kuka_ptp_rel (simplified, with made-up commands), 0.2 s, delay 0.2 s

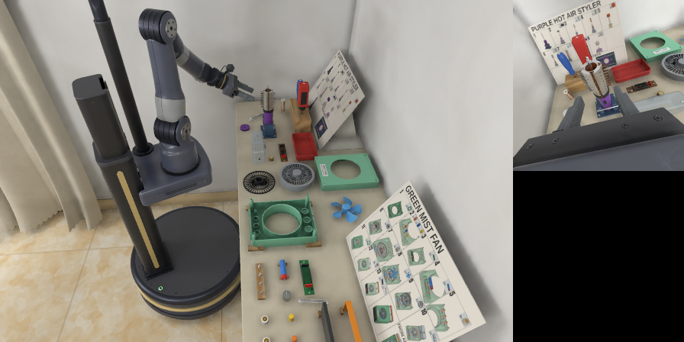R joints -42 12 124 -84 51 127, 429 103 968, 80 -32 -51, -37 -93 -1, 57. Torso joints 425. Base. Camera -98 -1128 1764, 29 67 -68, 90 -43 -3

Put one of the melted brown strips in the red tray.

PTP_REL {A1 0.57, A2 0.57, A3 -0.11, A4 -0.77, A5 -0.43, A6 0.55}
